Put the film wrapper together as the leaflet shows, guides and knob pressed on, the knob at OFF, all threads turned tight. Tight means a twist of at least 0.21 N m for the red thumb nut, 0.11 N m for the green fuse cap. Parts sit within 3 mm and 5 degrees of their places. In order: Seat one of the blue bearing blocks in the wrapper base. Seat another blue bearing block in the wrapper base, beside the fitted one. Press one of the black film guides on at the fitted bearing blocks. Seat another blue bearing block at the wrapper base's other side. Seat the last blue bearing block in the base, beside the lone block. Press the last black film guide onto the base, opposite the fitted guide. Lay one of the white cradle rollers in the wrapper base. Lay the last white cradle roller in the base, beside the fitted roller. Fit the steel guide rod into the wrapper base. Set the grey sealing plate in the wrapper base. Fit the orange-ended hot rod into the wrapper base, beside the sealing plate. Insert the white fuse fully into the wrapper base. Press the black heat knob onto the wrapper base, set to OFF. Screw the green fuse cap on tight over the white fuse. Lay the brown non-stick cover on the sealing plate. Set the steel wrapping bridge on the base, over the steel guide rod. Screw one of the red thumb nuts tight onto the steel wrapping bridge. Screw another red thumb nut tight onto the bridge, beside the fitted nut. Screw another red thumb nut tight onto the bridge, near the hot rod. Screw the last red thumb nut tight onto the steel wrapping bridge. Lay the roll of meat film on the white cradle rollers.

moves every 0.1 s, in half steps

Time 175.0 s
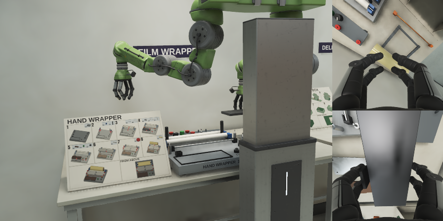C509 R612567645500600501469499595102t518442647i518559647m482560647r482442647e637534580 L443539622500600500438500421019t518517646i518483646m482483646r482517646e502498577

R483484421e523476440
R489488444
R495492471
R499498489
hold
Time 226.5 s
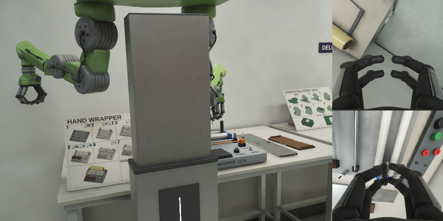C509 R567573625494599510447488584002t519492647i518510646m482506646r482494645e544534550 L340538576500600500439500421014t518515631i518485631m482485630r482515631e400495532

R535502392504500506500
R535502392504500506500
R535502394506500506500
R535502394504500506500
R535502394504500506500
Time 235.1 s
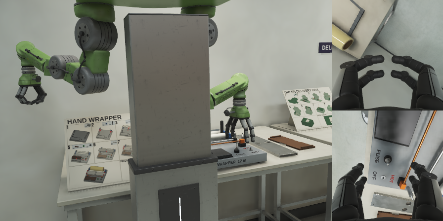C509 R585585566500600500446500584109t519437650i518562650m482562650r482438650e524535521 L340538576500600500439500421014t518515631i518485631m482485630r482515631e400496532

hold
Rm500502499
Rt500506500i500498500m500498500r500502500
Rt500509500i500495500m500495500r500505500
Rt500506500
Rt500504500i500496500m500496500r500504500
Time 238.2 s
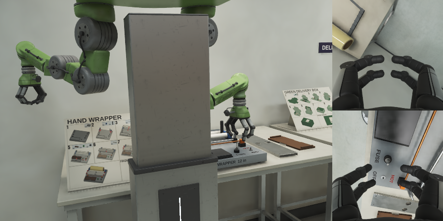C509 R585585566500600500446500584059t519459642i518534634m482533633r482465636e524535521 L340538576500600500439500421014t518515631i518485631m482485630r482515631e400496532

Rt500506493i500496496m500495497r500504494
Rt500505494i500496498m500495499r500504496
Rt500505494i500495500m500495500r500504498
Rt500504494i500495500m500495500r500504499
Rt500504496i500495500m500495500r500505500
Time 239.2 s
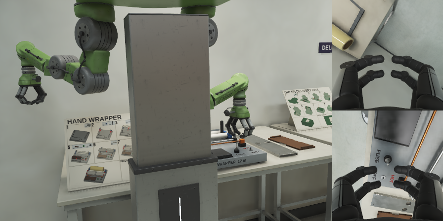C509 R585585566500600500446500584033t519472631i518521631m482520631r482477631e524535521 L340538576500600500439500421014t518515631i518485631m482485630r482515631e400496532

Rt500506500i500495500m500495500r500505500
Rt500505500i500495500m500495500r500505500
Rt500505500i500495500m500495500r500505500
Rt500505500i500495500m500495500r500505500
Rt500505500i500495500m500495500r500505500
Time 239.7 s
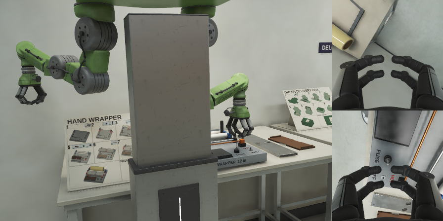C509 R585585566500600500446500584018t519481631i518514631m482513631r482484631e524535521 L340538576500600500439500421014t518515631i518485631m482485630r482515631e400496532

Rt500505500i500495500m500495500r500505500
Rt500505500i500495500m500495500r500505500
Rt500505500i500495500m500495500r500505500
Rt500505500i500495500m500495500r500505500
Rt500505500i500496500r500505500
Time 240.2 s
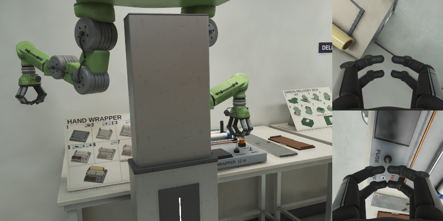C509 R585585566500600500446500584002t519489631i518506631m482506631r482492631e524535521 L340538576500600500439500421014t518515631i518485631m482485630r482515631e400496532

Rt500505500r500505500
Rt500505499
Rt500503499i500499499m500498499r500502499
Rt500504497i500493496m500493495r500507495
Rt500502498i500495497m500495497r500505497
Rm500495497
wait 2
R503514499t500501499m500496498r500504498
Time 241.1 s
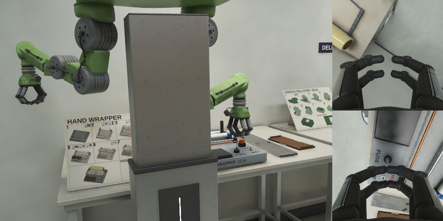C509 R585585566500600500446500584000t519492631i518505631m482505631r482493631e524535521 L340538576500600500439500421014t518515631i518485631m482485630r482515631e400496532

R502528501i500497498
R502532501
R502526501
R503522499m500497497r500503497
R501520496
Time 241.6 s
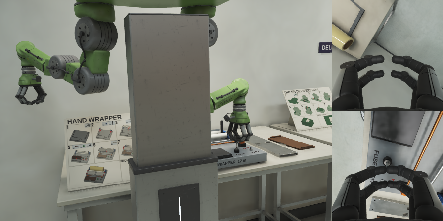C509 R585592567500600500446500584000t519492631i518504630m482506631r482493631e524538521 L340538576500600500439500421014t518515631i518485631m482485630r482515631e400496532

R499520496m500496498
R499524497t500504497i500494498m500493496r500506496
R501530498t500505497m500492496r500508496
R501534496t500505498r500507496
R501534496r500507497
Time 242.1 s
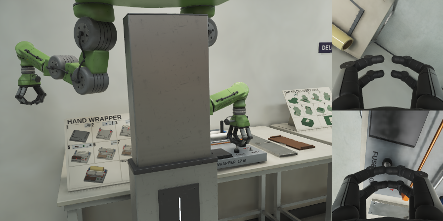C509 R585596567500600500446500584000t519491630i518504627m482505630r482493630e524539521 L340539576500600500439500421014t518515631i518485631m482485630r482515631e400496532

R501532496m500493496r500506497
R501526496r500507497
hold
hold
hold
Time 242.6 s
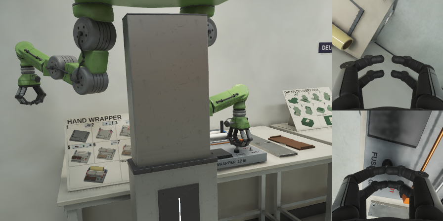C509 R585598567500600500447500585000t519491629i518504626m482505630r482493631e524540521 L340539576500600500439500421014t518515631i518485631m482485630r482515631e400496532

R501512496
R501500496
R501488498
R501478498i500495500m500493497
R501472496m500492497
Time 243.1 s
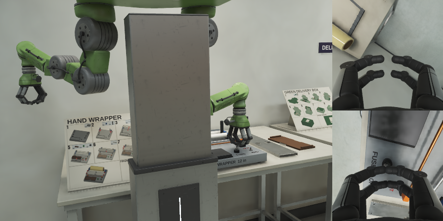C509 R585595567500600500447500584000t519491631i518503629m482505631r482494631e524539521 L340538577500600500439500421014t518515631i518485631m482485630r482515631e400496532

R501472496t500506497i500494498m500492496r500508496
Ri500494497m500491495r500509495
R502494501t500507496i500493496m500491494r500510494
Ri500492496m500490494r500511494
Rt500507495i500491495m500489493r500512493
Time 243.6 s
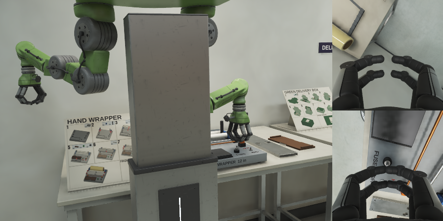C509 R585592567500600500446500584000t519492631i518503629m482505631r482494631e524538521 L340539576500600500439500421014t518515631i518485631m482485630r482515631e400496532

Rt500506496i500493496m500491494r500510495
Rt500502498i500499499m500497498r500504498
hold
Rt500501498r500503498
Rm500497497
R501494498
R501486498i500499500
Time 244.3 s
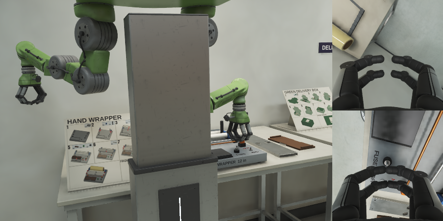C509 R585591567500600500446500584000t519491631i518503629m482506631r482493631e524538521 L340538576500600500439500421014t518515631i518485631m482485630r482515631e400496532

R503484499m500497498r500503498
R503486499
R503492499
Rm500497498r500502498
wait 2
Rt500499501i500502502m500500501r500500501
Rt500486511i500515512m500514511r500487511
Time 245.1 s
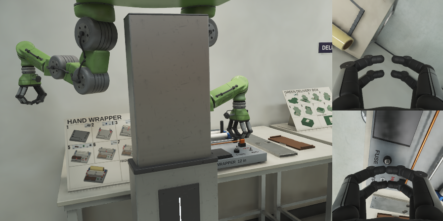C509 R585588567500600500446500584000t519490631i518504629m482506630r482493630e524537521 L340538576500600500439500421014t518515631i518485631m482485630r482515631e400496532

Rt500464518i500542521m500542520r500459520
Rt500445515i500562516m500562515r500441516
Rt500451506i500558506m500557506r500445506
Ri500536497m500535497
Rt500486497r500485496
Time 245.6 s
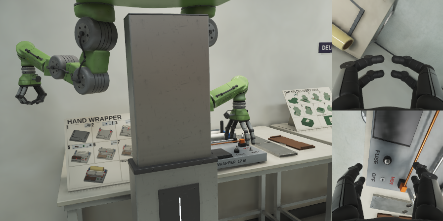C509 R585588567500600500446500584123t519431648i518570649m482571648r482430649e524537521 L340538576500600500439500421014t518515631i518485631m482485630r482515631e400496532

hold
Rm500501499
hold
R503494505500496500500t500510500i500494500m500494500r500506500
R506484521500490500500t500513500i500489500m500488500r500512500
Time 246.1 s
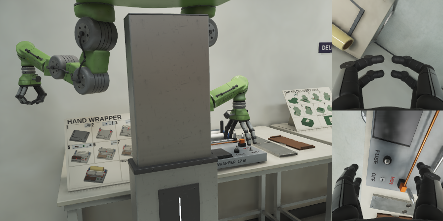C509 R585588567500600500446500584126t519427647i518573647m482573647r482427647e524537521 L340538576500600500439500421014t518515631i518485631m482485630r482515631e400496532

R511476544500480500500i500489500r500512500
R514474566500470500500t500508499i500490499m500490499r500511499
R517472577500464500500t500506500i500490500m500489500r500511500
R514472580500462500500t500505500i500489500m500489500r500512500
R509472576502462501500t500505500i500488500m500488500r500512500
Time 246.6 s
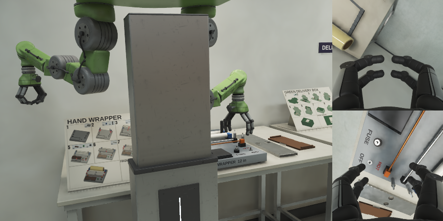C509 R588581584500600499425501566097t519443647i518556647m482555647r482445647e536535530 L340538576500600500439500421014t518515631i518485631m482485630r482515631e400496532

R504474571502464501500t500506500i500489500m500489500r500512500
R499476567502464501500t500507500i500489500m500489500r500512500
R497478562500462500500t500508500i500488500m500488500r500512500
R493478559502462501500t500508500i500488500m500488500r500512500
R488480557502462501500t500509500i500488500m500488500r500512500
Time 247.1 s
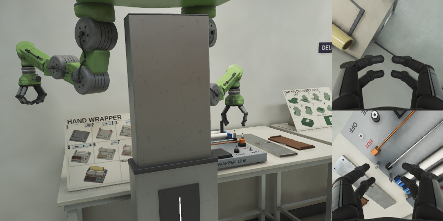C509 R587575602500600499407500537069t519453647i518539647m482538647r482463647e544531541 L340538576500600500439500421014t518515631i518485631m482485630r482515631e400496532

R485484554502464501500t500509500i500495500m500495500r500505500
R481486551502464501500t500509500i500495500m500495500r500505500
R478486548502462501500t500512500i500496500m500496500
R473486544500462500500t500503500i500493499m500493499r500507499
R470488541500464500500t500510498i500482496m500482496r500517496
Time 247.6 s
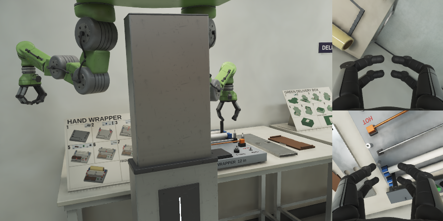C509 R582572615500600499400500506048t519467647i518531647m482531647r482470647e547527550 L340538577500600500439500421014t518515631i518485631m482485630r482515631e400496532

R467492536502464501500t500503500i500499500m500499500r500499500
R464494532502462501500t500509498i500493498m500493498r500506498
R458494531502462501500t500500501i500508502m500508502r500491502
R453494527502464501500m500506501
R451498522500464500500
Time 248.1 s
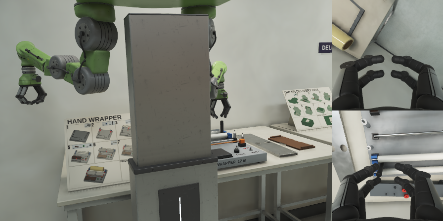C509 R570570625500600500405500469037t519473646i518526646m482526646r482474646e545525555 L340538576500600500439500421014t518515631i518485631m482485630r482515631e400496532

R451498522500462500500
R449498521502462501500
R449498521502464501500
R449498521500464500500
R461500517499472502500
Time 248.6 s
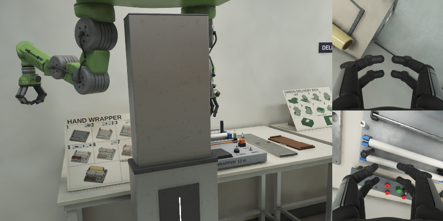C509 R556570632501600500421501439041t519472647i518528647m482529647r482471647e542524558 L340538576500600500439500421014t518515631i518485631m482485630r482515631e400496532

R481500506501486503500
R498498499502496501500
R503498497
hold
Re501484503
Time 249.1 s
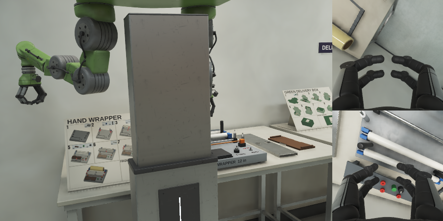C509 R554570632500600500425501434041t519472647i518528647m482529647r482471647e541524558 L340538576500600500439500421014t518515631i518485631m482485630r482515631e400496532

hold
hold
R479500508500484500500
R456500517500470500500
R447498521500462500500
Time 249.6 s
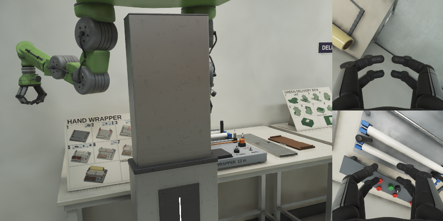C509 R549570634501600500433500426041t519472647i518528647m482529647r482471647e540522559 L340538576500600500439500421014t518515631i518485631m482485630r482515631e400496532

R449498521500462500500
R449500521500462500500
R449500521501464503500
R449498521501464503500
R449498521500462500500
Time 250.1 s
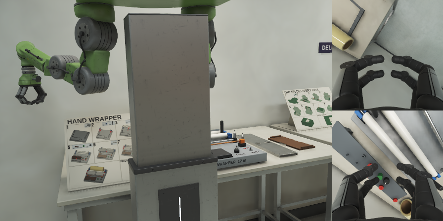C509 R535570641500600500462500407041t519472647i518528647m482529647r482471647e536520564 L340539576500600500439500421014t518515631i518485631m482485630r482515631e400496532

R449498521500462500500
R449498521502462501500
R449498521502464501500
R449500521499464502500
R450500519499464502500
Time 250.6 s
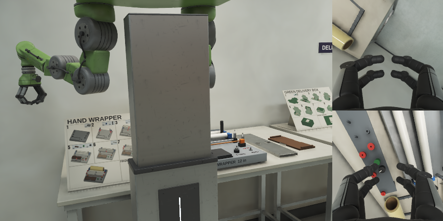C509 R521570647501600500496500400041t519472647i518528647m482529647r482471647e531518571 L340539576500600500439500421014t518515631i518485631m482485630r482515631e400496532

R450506519502462501500e479484525 Le499502502
R451524522502464501500
R454546519502466501500
R467568512501474503500
R481578506501484503500
